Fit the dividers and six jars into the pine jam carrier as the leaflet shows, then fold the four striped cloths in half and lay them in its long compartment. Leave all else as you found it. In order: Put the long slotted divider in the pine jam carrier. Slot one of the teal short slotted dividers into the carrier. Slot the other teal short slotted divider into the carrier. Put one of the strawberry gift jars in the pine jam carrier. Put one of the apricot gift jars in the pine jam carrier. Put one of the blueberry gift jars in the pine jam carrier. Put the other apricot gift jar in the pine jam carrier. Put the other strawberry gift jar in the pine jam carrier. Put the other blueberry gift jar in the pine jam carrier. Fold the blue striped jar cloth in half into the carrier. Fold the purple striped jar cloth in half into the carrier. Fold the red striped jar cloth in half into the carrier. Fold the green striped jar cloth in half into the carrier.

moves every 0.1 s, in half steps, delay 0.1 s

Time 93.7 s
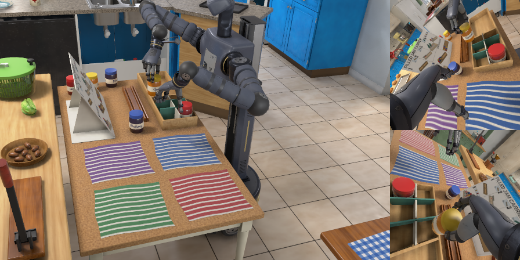C531 R463712716500600500469500405058t515509625i524583626m506582625r490542556l478542551e444656818 L487706637500600500570500429096t515512623i521394624m504394625r487393622l472396602e573690615

R552496420e502478397
R552496417e510480396
R552496417e516482398
R551496418e523486402
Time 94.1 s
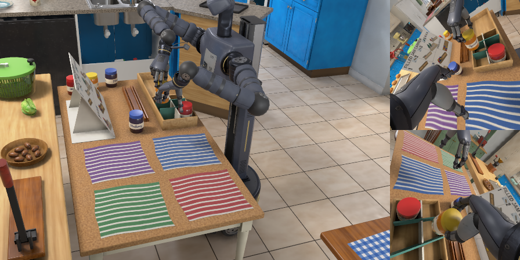C531 R474712698500600500469500405058t515509625i524583626m506582625r490542556l478542551e444651795 L487706637500600500570500429096t515512623i521394624m504394625r487393622l472396602e573689615

R544502432e522494416
R531510451e517502440
R517516474e508506464
R506518492e501508483
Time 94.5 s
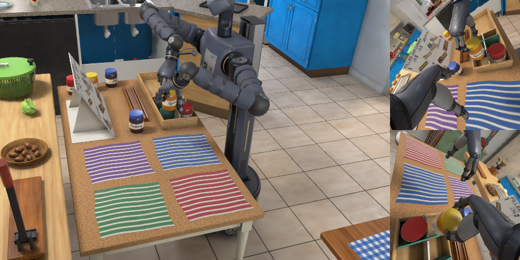C531 R483714685500600501469501405058t515509625i524583626m506582625r490542556l478542551e448650777 L487706636500600500570500429096t515512623i521394624m504394625r487393622l472396602e573690615

R500512500e499506496
hold
hold
hold
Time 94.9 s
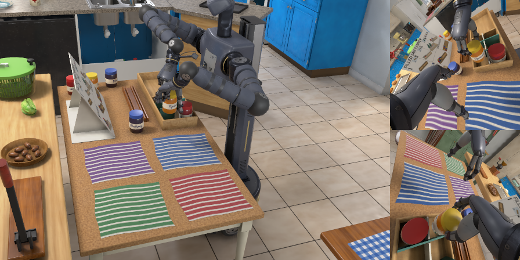C531 R483717684500600500468500405058t515509625i524583626m506582625r490542556l478542551e448651775 L487706637500600500570500429096t515512623i521394624m504394625r487393622l472396602e573690615

hold
hold
hold
R501496502
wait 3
R498500501
R498502501
R500508500
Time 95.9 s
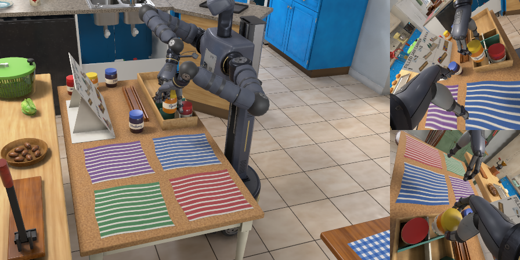C531 R483717684500600500468500405058t515509625i524583626m506582625r490542556l478542551e448651775 L487706637500600500570500429096t515512623i521394624m504394625r487393622l472396602e573690615

R501512502
R501520502
R501524502
R501526502
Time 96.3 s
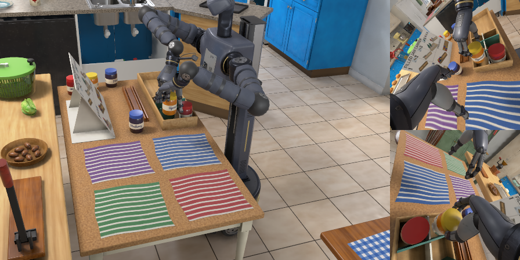C531 R483720684500600500468500405058t515509625i524583626m506582625r490542556l478542551e448653775 L487706637500600500570500429096t515512623i521394624m504394625r487393622l472396602e573690615

R500526500
R500526500
R501526502e498512491
R501526502e499508493
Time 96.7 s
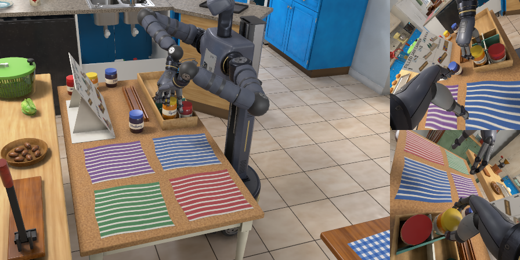C531 R483726684500600500469500405058t515509625i524583626m506582625r490542556l478542551e446656773 L487706637500600500570500429096t515512623i521394624m504394625r487393622l472396602e573690615

R500526500e499508493
R500522500
R500514500
R501508502
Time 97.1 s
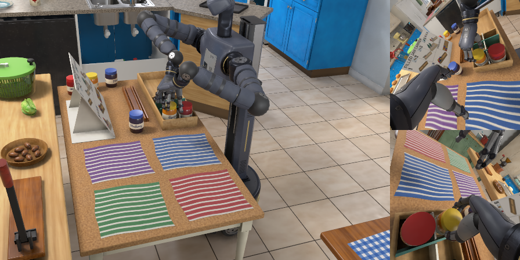C531 R483732684500600500468500405058t515509625i524583626m506582625r490542556l478542551e446658771 L487706637500600500570500429096t515512623i521394624m504394625r487393622l472396602e573690615

R501504502
hold
hold
R500498500
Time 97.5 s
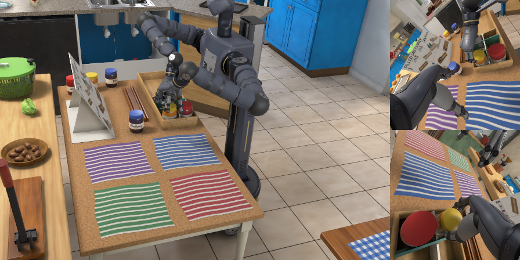C531 R483734684500600500468500405058t515509625i524583626m506582625r490542556l478542551e446659771 L487706637500600500570500429096t515512623i521394624m504394625r487393622l472396602e573690615

hold
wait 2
R501500502t500512499i499494499m500494499
Rt499500500i500499500m500499500
Rt500499500i500502500m500502500
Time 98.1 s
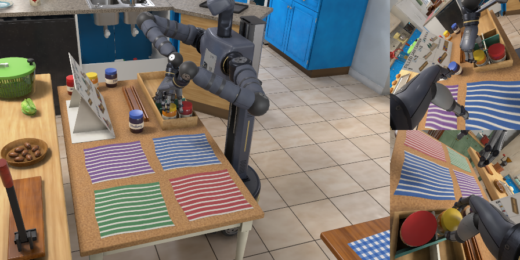C531 R483734684500600500468500405058t515509625i524583626m506582625r490542556l478542551e446660771 L487706637500600500570500429096t515512623i521394624m504394625r487393622l472396602e573690615

Rt501498500i500503500m500503500
Rt501497500i500504500m500504500
Rt501494500i500506500m500507500r500499502l500499501
Rt500496500r500497503l501497503
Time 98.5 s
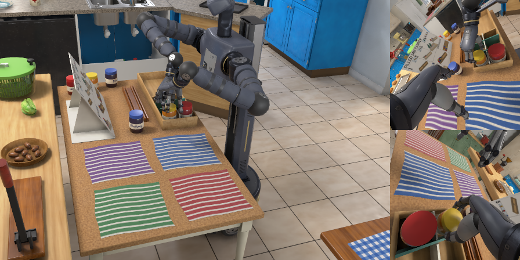C531 R483734684500600500468500405065t515506625i524586626m506586625r490542556l478542551e446660771 L487706637500600500570500429096t515512623i521394624m504394625r487393622l472396602e573690615

Rr500499506l500499504
Rr500500504l500499503
Rr500500503l500501504
Rr500500502
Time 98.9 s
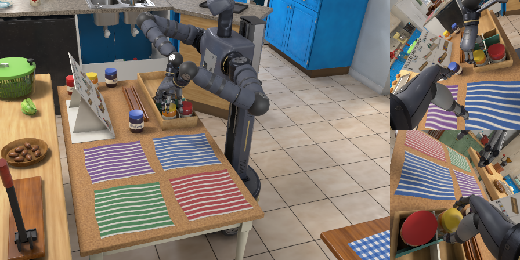C531 R483734684500600500468500405074t515502625i524591626m506591625r490540561l478540555e446660771 L487706637500600500570500429096t515512623i521394624m504394625r487393622l472396602e573690615

Rr500500502l501500502
Rr500500502l500500501
R500494500r500500502
R500486500r500500502l500499501
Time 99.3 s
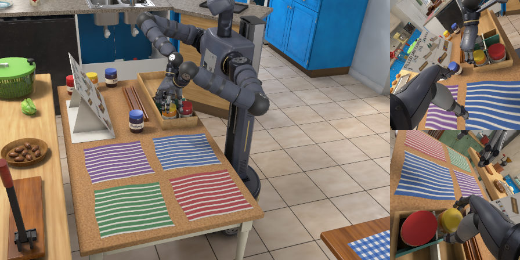C531 R483734684500600500468500405074t515502625i524591626m506591625r490540564l478540558e446660771 L487706637500600500570500429096t515512623i521394624m504394625r487393622l472396602e573690615

R500470500
R498450501
R492438509l501500501
R479438524
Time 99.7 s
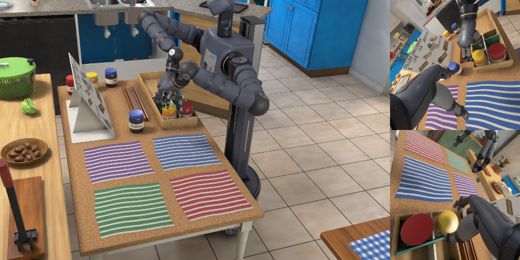C531 R483726684500600500468500405074t515502625i524591626m506591625r490540566l478539559e446656773 L487706637500600500570500429096t515512623i521394624m504394625r487393622l472396602e573690615

R460454546t500499500i500501500m500501500e491476569
R442480567
R432496581t500499500i500502500m500502500
R428502585t500499500
